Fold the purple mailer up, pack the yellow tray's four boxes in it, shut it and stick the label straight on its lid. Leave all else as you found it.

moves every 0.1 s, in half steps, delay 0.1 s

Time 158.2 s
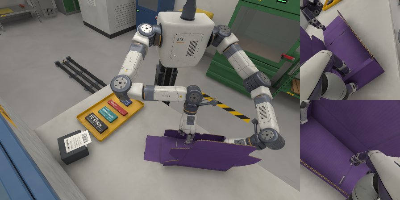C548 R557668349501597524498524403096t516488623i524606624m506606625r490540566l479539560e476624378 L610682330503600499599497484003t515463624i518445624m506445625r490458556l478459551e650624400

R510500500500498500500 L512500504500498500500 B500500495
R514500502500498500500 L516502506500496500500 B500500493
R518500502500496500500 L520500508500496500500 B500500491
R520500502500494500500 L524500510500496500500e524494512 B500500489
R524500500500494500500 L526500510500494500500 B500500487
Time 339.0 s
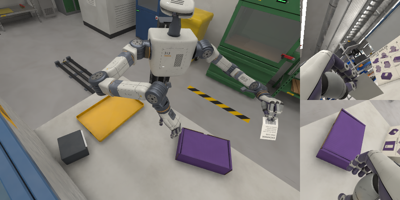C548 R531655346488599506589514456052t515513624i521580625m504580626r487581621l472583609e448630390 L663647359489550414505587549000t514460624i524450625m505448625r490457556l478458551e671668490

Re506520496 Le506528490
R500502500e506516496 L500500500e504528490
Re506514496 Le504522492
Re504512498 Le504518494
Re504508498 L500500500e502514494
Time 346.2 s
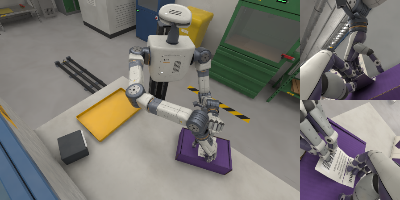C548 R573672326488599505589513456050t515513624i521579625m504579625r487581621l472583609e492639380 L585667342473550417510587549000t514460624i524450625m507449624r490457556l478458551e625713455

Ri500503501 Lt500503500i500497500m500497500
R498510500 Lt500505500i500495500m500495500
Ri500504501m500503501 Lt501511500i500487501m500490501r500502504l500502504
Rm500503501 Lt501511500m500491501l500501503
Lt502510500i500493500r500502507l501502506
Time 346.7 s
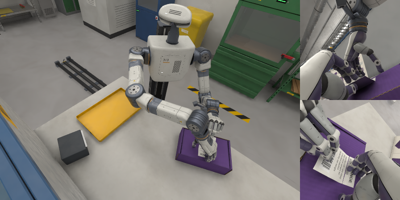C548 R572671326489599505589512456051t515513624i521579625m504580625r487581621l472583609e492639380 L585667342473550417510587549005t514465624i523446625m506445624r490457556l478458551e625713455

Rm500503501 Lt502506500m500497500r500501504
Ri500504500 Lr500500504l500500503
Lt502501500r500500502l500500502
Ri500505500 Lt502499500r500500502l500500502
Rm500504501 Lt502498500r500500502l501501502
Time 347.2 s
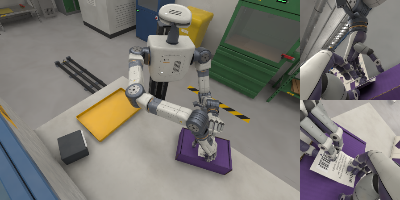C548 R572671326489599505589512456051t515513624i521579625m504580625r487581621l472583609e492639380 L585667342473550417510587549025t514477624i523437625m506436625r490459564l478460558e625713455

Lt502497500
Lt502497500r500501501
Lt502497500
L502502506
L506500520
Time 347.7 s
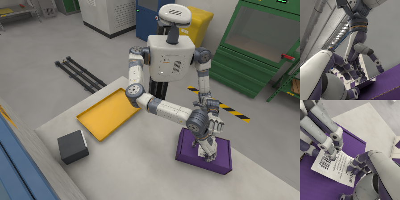C548 R572671326488599505589513456052t515513624i521580625m504580625r487581621l472583609e492639380 L585667342473550417510587549022t515474624i523437625m506436625r490460566l479461560e625713455

Rm501504501 L512496536t502498500
L517488548
L517480550t499497500
L517460552t498498500
Ri500501500m500502501 L517450548t498499500
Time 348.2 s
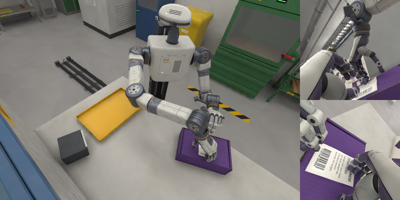C548 R572671326489599505589512456053t515513624i521582625m504581625r487581621l472583609e492639380 L587665350473550417509587549020t517471624i523437625m506436625r490460566l479461560e628714462

L513454540
Ri500500501 L510468528
Rm500502502 L504484512
L502496500
Ri500499500 L500502496
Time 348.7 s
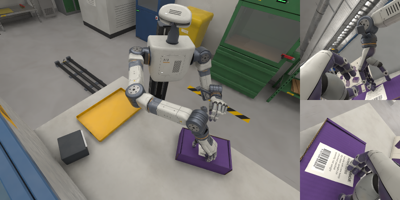C548 R573671326489599505589512456053t515513624i521582626m504581625r487581621l472583609e492639380 L591655361474550417510587549018t515470624i523437625m506436625r490460566l479461560e633712462

Rm500502501
hold
hold
L500502496
Ri500499499
Rm499502500 L500502496
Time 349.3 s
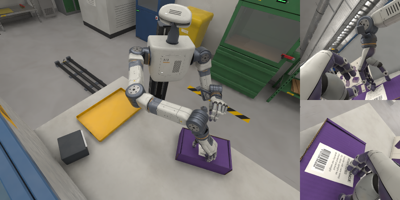C548 R573671326489599505589512456052t515513624i521581626m504580626r487581621l472583609e492639380 L590655361473550417510587549018t515470624i523437625m506436625r490460566l479461560e633712462

hold
hold
R496494502 L520492496t500505500i500494500m500495500
R498480510 L538482493t500517500i500483500m500483500
R508480530 L550476491t500526500i500474500m500476500
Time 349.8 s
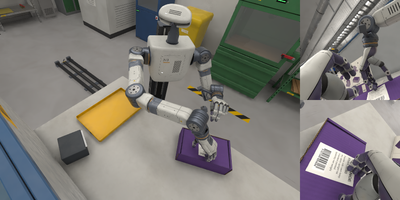C548 R572671327488599505589513457053t515513624i521580625m504582625r487581621l472583609e492639380 L592654361473550417509587549020t515471624i523436625m506435625r490460566l479461560e634712462

R515488548m501499500 L552474493i500479500m500479500
R511504542m501498499 L548476497
R506514526 L542478495
R504522510m500499500 L526486496
R502522502 L510496498t500501500
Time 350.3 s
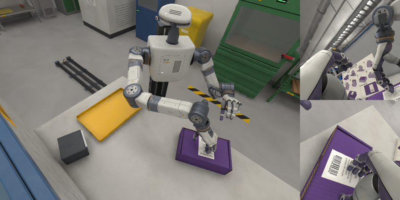C548 R575670335487599505589514456052t515513624i521580625m504580625r487581621l472583609e490639380 L605647359473550417510587549072t515497624i524410625m506410625r490460566l479461560e646704462

R500514500
R498506500
R498492502i500500501
R502478510e502480498
R508478528
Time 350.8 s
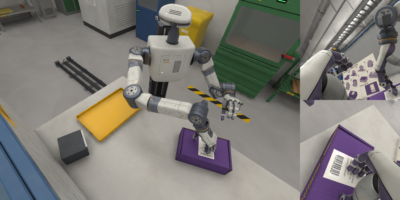C548 R575671336488599506589514456052t515513624i521580625m504580625r487581621l472583609e489640380 L606648359473550418510587549073t515497624i524409625m506409625r490460566l479461560e648703462

R513490546
R511504540
R506514524
R504522510
R502522504
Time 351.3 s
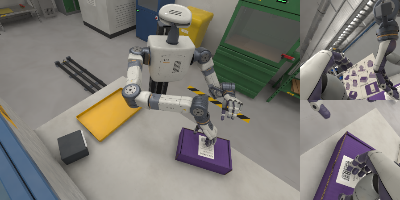C548 R577670344487599506589514456052t515513624i521580626m504580625r487581621l472583609e488639380 L606647359473550417510587549073t515497624i524409625m506409625r490460566l479461560e648704462

R500514500
hold
hold
Ri500501499
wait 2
R498482500t500489500i500511500m500513500r500510500l500510499
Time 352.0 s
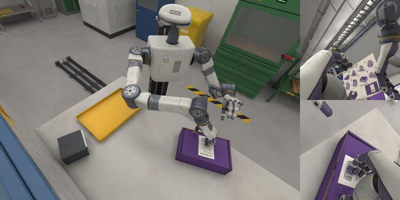C548 R577672344488599505589513456052t515513624i521580625m504580625r487581621l472583609e487641380 L606647359473550417510587549073t515497624i524409625m506409625r490460566l479461560e648704462

R494456498m500515500
R474436492t500491500m500511500
R452434485i500502500m500501500
R430436477e456466503
R420440473e450468505
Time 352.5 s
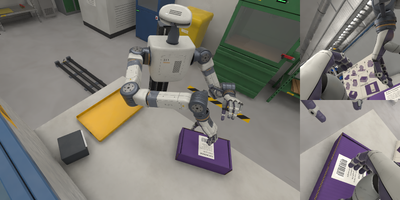C548 R572661343487599505589514456074t515503624i521591625m504593625r487591621l472593608e485636380 L606647359473550417509587549073t515497624i524409625m506409625r490460566l479461560e648704462

R418442473e450472507
R422444475
R436454479
R454468485
R474482490
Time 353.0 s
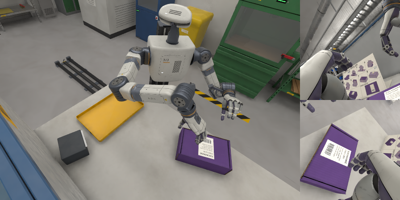C548 R553647336488599506589514456073t515503624i521591625m504591625r487591621l472593608e473629381 L606647359473550417510587549073t515497624i524409625m506409625r490460566l479461560e648703462

hold
hold
hold
hold
hold
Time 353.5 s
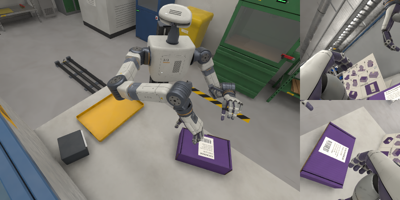C548 R549644335487599506589514456073t515503624i521591625m504591625r487591621l472593608e472628382 L606648359473550417509587549073t515497624i524409625m506409625r490460566l479461560e648703462

hold
hold
hold
hold
hold
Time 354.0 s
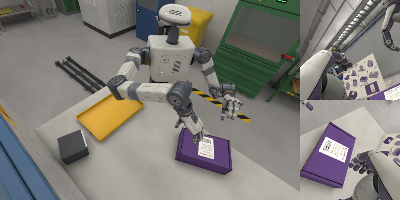C548 R549644335487599506589514456073t515503624i521591625m504591625r487591621l472593608e472628382 L606647359473550417510587549073t515497624i524409625m506409625r490460566l479461560e648703462

hold
hold
hold
hold
hold
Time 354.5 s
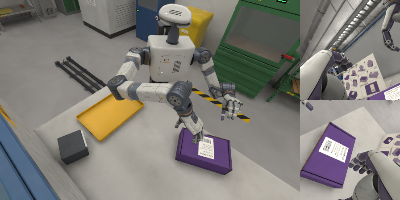C548 R549644335487599506589514456073t515503624i521591625m504591625r487591621l472593608e472628382 L606647359473550417510587549073t515497624i524409625m506409625r490460566l479461560e648703462

done
